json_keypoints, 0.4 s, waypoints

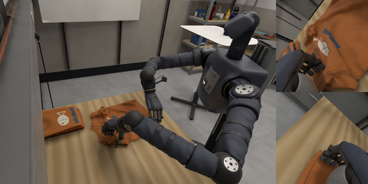R 401 117 36, 1 1 -100, -45 89 0, 65, tips 15 7 125, 21 87 125, 4 87 125, -12 87 121, -27 89 109. L 589 276 32, 18 9 -98, -45 89 0, 58, tips 15 -10 125, 21 -83 125, 4 -83 125, -13 -83 122, -28 -85 109. Base. Camera 545 794 637, -5 -83 -55, -99 0 11
{"right": {"points": [400.1, 116.1, 155.8, 420.6, 78.9, 35.8, 382.0, 154.5, 35.8], "thumb": [15.1, 6.7, 124.7], "index": [20.8, 86.6, 125.4], "middle": [4.1, 86.6, 125.2], "ring": [-12.5, 87.1, 121.3], "little": [-27.2, 89.4, 109.1]}, "left": {"points": [567.2, 264.7, 149.3, 571.6, 310.4, 31.8, 607.0, 241.2, 31.9], "thumb": [14.9, -10.5, 124.5], "index": [20.5, -83.2, 125.0], "middle": [4.3, -83.3, 124.9], "ring": [-12.9, -83.0, 121.6], "little": [-27.5, -85.5, 109.4]}, "base": [0.0, 0.0, 0.000]}

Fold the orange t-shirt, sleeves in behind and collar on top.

{"right": {"points": [400.5, 117.0, 134.3, 419.7, 79.0, 14.3, 381.0, 154.9, 14.3], "thumb": [15.1, 6.6, 124.7], "index": [20.7, 87.0, 125.3], "middle": [4.1, 86.9, 125.2], "ring": [-12.4, 87.3, 121.3], "little": [-27.1, 89.4, 109.1]}, "left": {"points": [567.0, 263.9, 146.1, 571.4, 309.6, 28.6, 606.8, 240.4, 28.7], "thumb": [15.0, -9.9, 123.8], "index": [20.4, -83.4, 124.7], "middle": [4.3, -83.4, 124.8], "little": [-27.5, -85.7, 109.4]}, "base": [0.0, 0.0, 0.001]}
